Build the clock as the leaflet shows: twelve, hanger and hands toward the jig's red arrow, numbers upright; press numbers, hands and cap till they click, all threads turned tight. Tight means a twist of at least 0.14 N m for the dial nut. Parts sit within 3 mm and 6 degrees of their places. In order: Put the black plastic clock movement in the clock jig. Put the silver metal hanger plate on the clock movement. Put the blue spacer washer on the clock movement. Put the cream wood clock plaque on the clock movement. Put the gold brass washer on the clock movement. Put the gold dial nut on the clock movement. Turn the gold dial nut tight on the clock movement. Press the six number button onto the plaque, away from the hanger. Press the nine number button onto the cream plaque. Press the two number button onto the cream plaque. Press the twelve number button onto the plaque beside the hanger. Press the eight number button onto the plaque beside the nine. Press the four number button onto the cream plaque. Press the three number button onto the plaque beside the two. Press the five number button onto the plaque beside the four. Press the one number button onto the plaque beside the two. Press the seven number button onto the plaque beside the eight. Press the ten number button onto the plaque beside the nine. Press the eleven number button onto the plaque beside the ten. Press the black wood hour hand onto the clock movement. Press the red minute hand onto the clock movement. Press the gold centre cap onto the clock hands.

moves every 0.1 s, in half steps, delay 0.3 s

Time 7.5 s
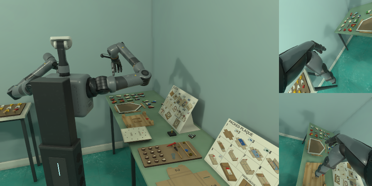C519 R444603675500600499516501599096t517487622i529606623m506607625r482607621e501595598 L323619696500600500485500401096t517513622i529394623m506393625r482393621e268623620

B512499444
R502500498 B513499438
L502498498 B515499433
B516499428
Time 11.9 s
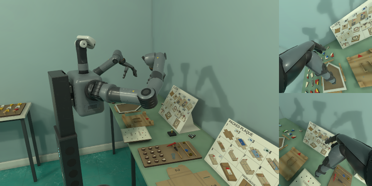C519 R518607616469588536588511547071t517487622i529605624m506544575r487540567e503599506 L471619707499600500413499451096t517513622i529394623m506393625r482393621e377624703

R465466551551524578500e492524489
R480454545553528588500e490522485
R499450536552532598500e490526487
R522448527551536606500e490524489
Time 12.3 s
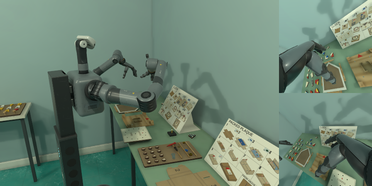C519 R508600629443546568582538543071t517487622i529605624m506544575r487540567e502603504 L471619707499600500413500451096t517513622i529394623m506393625r482393621e376623703

R551454515550540614500e488528486
R579466501549544620500e486528484
R603488486548546627500e483532482
R623516469548550629500e484530484
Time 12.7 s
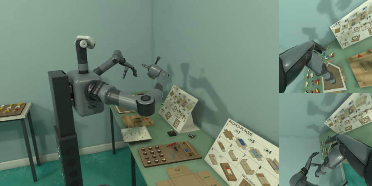C519 R513586636458474587548575546071t517487622i529605624m506544575r487540567e500608501 L471619707499600500413499451096t517513622i529394623m506393625r482393621e376623703

R637552453546554631500
R643590436547560633500
R634626421546564631500
R616660403546570625500e480526485
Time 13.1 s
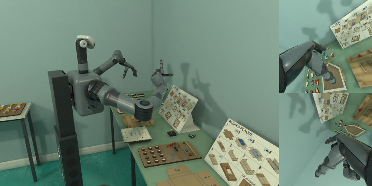C519 R541588630536440571492574566071t517487622i529605624m506544575r487540567e497614498 L471619707499600500413499451096t517513622i529394623m506393625r482393621e376623703

R588686389543576619500e480522485
R557694385542582613500e482524488
R527670405547582603500e492528503
R507624449554576585500e503536524
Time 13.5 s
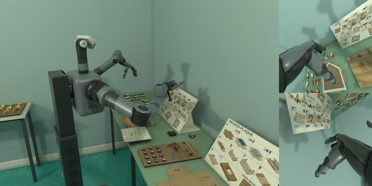C519 R569623608598492520483531594071t517487622i529605624m506544575r487540567e492619494 L471619707499600500413499451096t517513622i529394623m506393625r482393621e376623703

R499578490560568568500e511538539
R492554515561564560500e515538548
R483544527556560553500e515536550
R478540529551556547500e513532549
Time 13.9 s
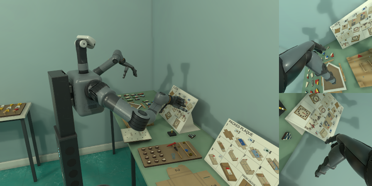C519 R571654593580556479530494595071t517487622i529605624m506544575r487540567e492626498 L471619707499600500413500451096t517513622i529394623m506393625r482393621e376623703

R476536530545554544500e510528545
R474530530540550539500e508524545
R472528530533546536500e506520542
R472524530529542532500e505518540
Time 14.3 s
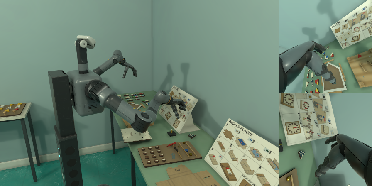C519 R566664600543588480571480567071t517487622i529605624m506544575r487540567e495633509 L471619707499600500413499451096t517513622i529394623m506393625r482393621e376623703

R474520528524538527500e505514536
R475516524519534524500e502512532
R476512519515528518500e502510526
R480510515510522515500e501508522
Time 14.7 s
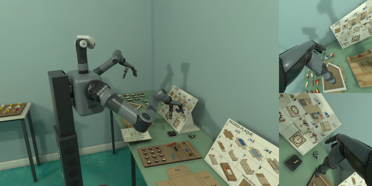C519 R559670606515599492593489536071t517487622i529605624m506544575r487540567e496637517 L471619707499600500413499451096t517513622i529394623m506393625r482393621e376623703

R486508512508516513500e502506518
R491504509505512509500e502502512
R495502505503508504500
hold
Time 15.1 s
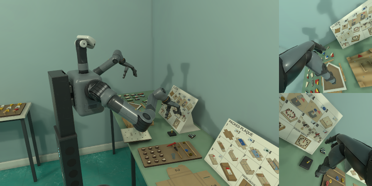C519 R554672610502600499598498518071t517487622i529605624m506544575r487540567e496639522 L471619707499600500413499451096t517513622i529394623m506393625r482393621e376623703

hold
hold
R500514500t500505502i499490502
R500530500t500511502
R498550500500498500500t500511501i499492501
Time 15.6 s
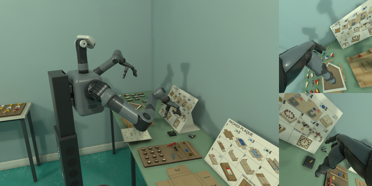C519 R553672611500600500599500515071t517487622i529605624m506544575r487540567e496640523 L471619707499600500413499451096t517513622i529394623m506393625r482393621e376623703

R500564498i500496500
R500566498t500504500i500497500
R500556500t500508501i500492501m500500499r500500499
R500542500t500501500i500499500m500500499
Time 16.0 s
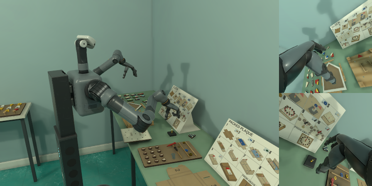C519 R553681611500600500599500516055t517498624i528595625m506544575r487540567e494643523 L471619707499600500413499451096t517513622i529394623m506393625r482393621e376623703

R498530500t500507500i500496500
R498514500t499497499i500502499m500500501
Rm500500501r500500501
Rt500496500
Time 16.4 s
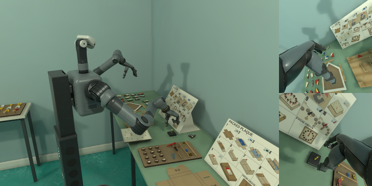C519 R553692611500600500599500516048t517503624i528590626m506544574r487540566e492646523 L471619707499600500413499451096t517513622i529394623m506393625r482393621e376623703

hold
R500502500t501504500i500497500
R500512500500502500500t500508501i499492501m500500499r500500499
R500524500500504502500t500502500i500497500m500500499e501502504
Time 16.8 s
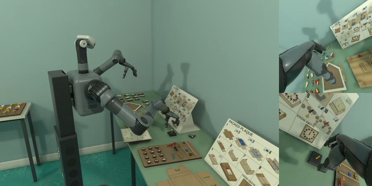C519 R553693611500600500599500516051t517500624i528591625m506544575r487540567e492646523 L471619707499600500413499451096t517513622i529394623m506393625r482393621e376623703

R502540498500506502500t500506500i500494500
R502552498500508500500t500499500i500502500m500500501
R500554500t500499500i500502500m500500501r500500501
R500544500
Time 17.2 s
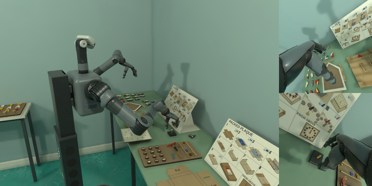C519 R553698611499600500599501513043t517506624i527586625m506544574r487540566e491647524 L471619707499600500413499451096t517513622i529394623m506393625r482393621e376623703

R500534500
R500524500
R500512500
hold
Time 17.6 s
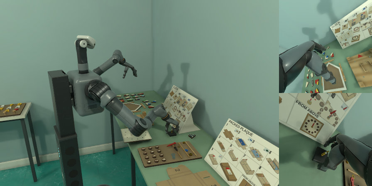C519 R553708611499600500599501511044t517505624i527588625m506544575r487540567e489650526 L471619707499600500413499451096t517513622i529394623m506393625r482393621e376623703

Rt500499500i500499500
Rt500504500i500495500m500500499r500500499
Rt500509500i499490500m500500497r500500497
Rt501519499i499481498
Rt501527496i498475495m500500497r500500497
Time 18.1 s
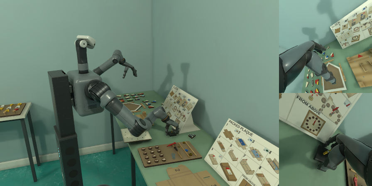C519 R553709611500600500599500511044t517505624i527587625m506544575r487540567e489650527 L471619707499600500413499451096t517513622i529394623m506393625r482393621e376623703

Rt502526496i498477495m500500497r500500497
Rt503527495i498476494m500500497r500500497
Ri498475494m500500497r500500497
R500498500m500500497r500500497
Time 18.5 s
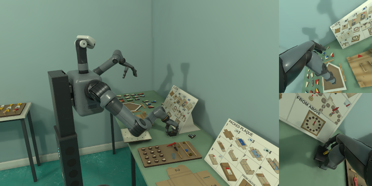C519 R553709611499600500599501511032t516513624i526578625m506544572r487540564e489650527 L471619707499600500413499451096t517513622i529394623m506393625r482393621e376623703

R500486500m500500497
R500470500t505526495m500500497r500501497
R498442500e513484490
R489420510m500500497e517480494
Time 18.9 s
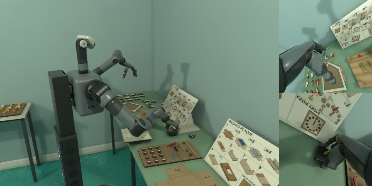C519 R553709611499600500599501511031t515513624i526578625m506544568r487540560e489650526 L471619707499600500413499451096t517513622i529394623m506393625r482393621e376623703

R461428536498500502500m500501498r500501499e512488516
R432448560495500505500e508500543
R414474579493498505500e501510563
R405492586492498503500e494514574
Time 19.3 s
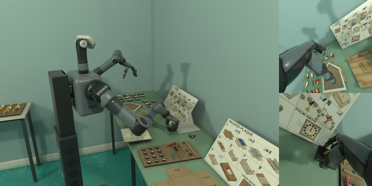C519 R551696612500600500599500511031t515513623i526578625m506544564r487541557e491647526 L471619707499600500413499451096t517513622i529394623m506393625r482393621e376623703

R403500586492498503500
R405498584493498505500
R405498584493498505500
R405500584493498505500e476500588
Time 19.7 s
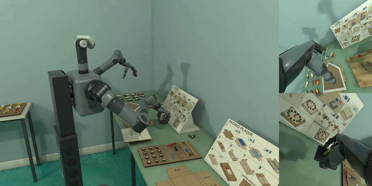C519 R532691629497600495599503512032t515513623i526578625m506545564r487542557e490650541 L471619707499600500413499451096t517513622i529394623m506393625r482393621e376623703

R405500584493498505500t506526495r500501499e474494588
R405500584493498505500e466490592
R405500584493498505500
R408502581495496505500
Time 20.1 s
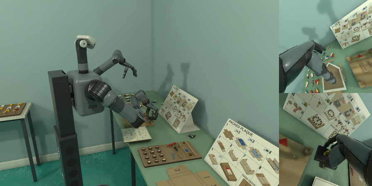C519 R512691647494599489599507513032t515513623i526578625m506545564r487542557e485650561 L471619707499600500413499451096t517513622i529394623m506393625r482393621e376623703

R423516567496496503500e467472571
R446530546496498503500e487468550
R473538524e500476528
R493536507e505486509
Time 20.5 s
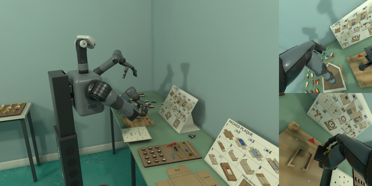C519 R491691665491598484598511514032t516513624i526578625m506545564r486543556e476646579 L471619707499600500413499451096t517513622i529394623m506393625r482393621e376623703

R500520500e506494501
Re504498497
hold
hold
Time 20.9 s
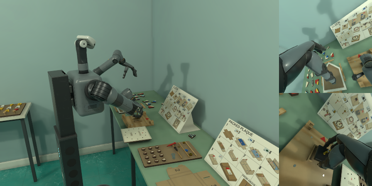C519 R486699669491598482598512514032t516513624i526578625m506545564r486543556e476642583 L471619707499600500413499451096t517513622i529394623m506393625r482393621e376623703

R500508498
R499516496500502502500e506498499
R497518496e508492501
R500516498e506492503
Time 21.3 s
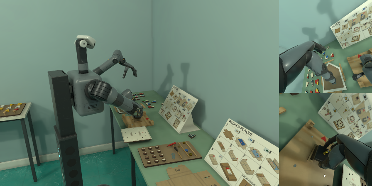C519 R486699669490598483598512515032t516513624i526578625m506545564r486543556e476642583 L471619707499600500413499451096t517513622i529394623m506393625r482393621e376623703

R499510504e503490508
R499502510e500488512
R499500510501500496500e500486512
R499500510503498492500e503488508
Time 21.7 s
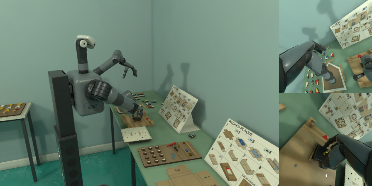C519 R486703669489598483598513514032t516513624i526578625m506545564r486543556e477640584 L471619707499600500413499451096t517513622i529394623m506393625r482393621e376623703

R493500507508498485500e508488503
R491502505514498482500e514490498
R492506503515498490500e516498488
R496508503516498500500e517508477
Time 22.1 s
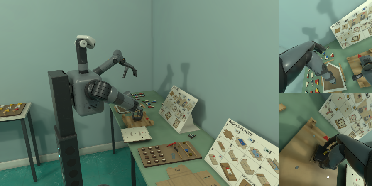C519 R486703670494598484599508514032t516513623i526578625m506545564r486543556e478638585 L471619706499600500413500451096t517513622i529394623m506393625r482393621e376623703

R498512500517498504500e517512473 L498500502
R498512498515498504500
R498508498510498503500
R500504498
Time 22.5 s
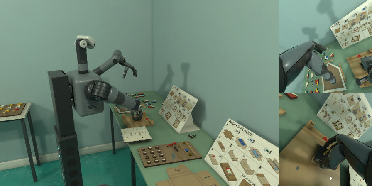C519 R486705670500600494599501514032t516513623i526578625m506545564r486543556e482639581 L471619706499600500413500451096t517513622i529394623m506393625r482393621e376623703

R500504498
hold
L502500500
hold
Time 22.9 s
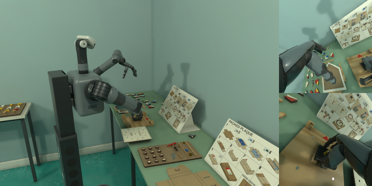C519 R486706669499600500599500515032t516513623i526578625m506545564r486543556e484640578 L470619707499600500413499451096t517513622i529394623m506393625r482393621e376623703

R500500500500500500500
hold
hold
L500500500
Rt504523496i498478495
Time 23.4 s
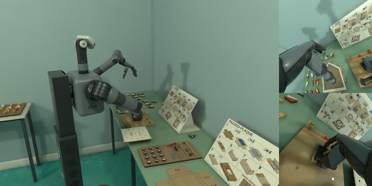C519 R486706669500600501599500515032t517513624i526578625m506545564r486543556e484640578 L471619707499600500413499451096t517513622i529394623m506393625r482393621e376623703

R500502500t502510499i499491499
R500502500498500502500t500499500i500501500
Rt500499500
R500504498t500499500i500502500
Rt500499500i500502500
Rt500496500i500505500m500500501r500500501
Rt500490500i501512500m500499505r500499505
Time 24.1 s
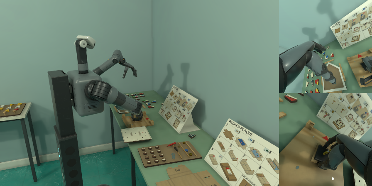C519 R486706669499600500599501515036t516510623i527580625m506545564r486543556e484640578 L471619707499600500413499451096t517513622i529394623m506393625r482393621e376623703

R500504500t500492500i501514500m500498507 L500500500
Rt500496500i501513500m500499507r500499505
Ri501509500m500500506r500499505
Rr500499505
Ri500502500m500500503r500499504
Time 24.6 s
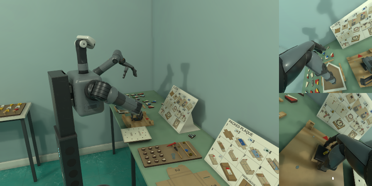C519 R485706669499600500599501515049t516502624i528591625m506543569r487542560e484640578 L470619707499600500413500451096t517513622i529394623m506393625r482393621e376623703

R500496500i500499500
R500490500i500497500m500500501
R500474500i499495500
R500462498i499495500
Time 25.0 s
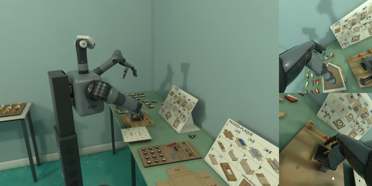C519 R486706669499600500599501515051t516502624i528597625m506543574r487541566e484640578 L471619707499600500413499451096t517513622i529394623m506393625r482393621e376623703

R500450500
R502444500
R500446500e516480500
R500454500e514480502
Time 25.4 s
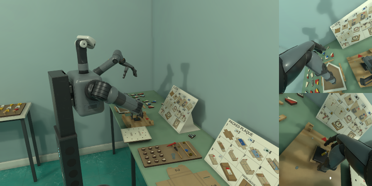C519 R486700669499600500599501515049t516502624i528591625m506544575r487541566e486638578 L471619707499600500413499451096t517513622i529394623m506393625r482393621e376623703

R500464500
R500474500
R500486498
R500494500
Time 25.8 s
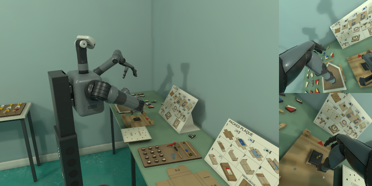C519 R486689669499600500599501515048t516502624i528590625m506544575r487541566e488635578 L471619707499600500413499451096t517513622i529394623m506393625r482393621e376623703

R500498500
hold
hold
Rt500499500i500501500
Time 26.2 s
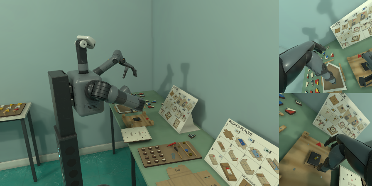C519 R486686669499600500599501515048t516502624i528590625m506544575r487541566e489634578 L471619707499600500413499451096t517513622i529394623m506393625r482393621e376623703

Rt500495500i500506500
Rt500490499i501510500
Rt501487498i501512499
Ri501509499
hold
Rt500497500
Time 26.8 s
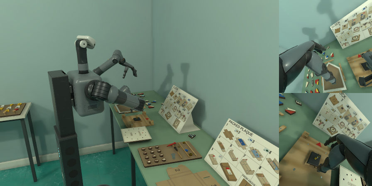C519 R486686669499600500599501515059t516495623i528599625m506544575r487541566e489634578 L471619707499600500413499451096t517513622i529394623m506393625r482393621e376623703

hold
hold
hold
R509500479500502500500t500506502i500499501 L495506505
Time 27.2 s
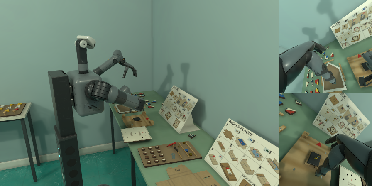C519 R486686669499600500599501515070t517487622i529604624m506544575r487541566e489634578 L471619707499600500413499451096t517513622i529394623m506393625r482393621e376623703

R520502455500506500500t500513502i499493501 L489512512
R532504427500512500500t500517500i499489501 L484518516500502500500
R543502403500516500500t500513497i499487499e537512416 L479526521
R549504386500518500500t500510492i499489495e539508400 L473530526500502500500
R550504380500518500500t500511485i499489488e532506395 L471532526
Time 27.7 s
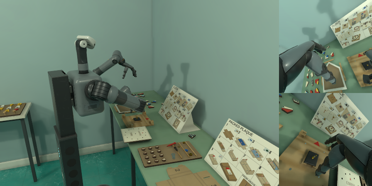C519 R488687663499600500599501512059t517495624i528599625m506544575r487541566e492636570 L469621709499600500413500451096t517513622i529394623m506393625r482393621e373625702

R550504380500518500500t500511487i499489485e523502392 L470532528500502500500
R552504378498520498500t500510492i499490489e515496391 L470534530
R552504380498520498500t500510497i499490495e507490392 L470534530500502500500
R552506380498518500500t500511499i499490499e501484393 L470534528
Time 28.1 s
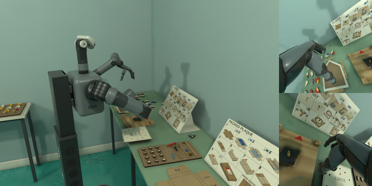C519 R499687638499600501600501499034t517512613i527582617m506544575r487541566e499638547 L463628714500600500412500452096t517513622i529394623m506393625r482393621e366630699

R552506382498518500500t500501499i500499499e497476391 L472532528502502500500
R552504380498520500500t501504499i500496498m500500498r500500499e489468392 L472532528
R552502382500520500500t500498500i500496500m500501500r500500501e483460395 L472532528500502502500
R550504382500518498500t500501501i500496501e478452400 L470534528
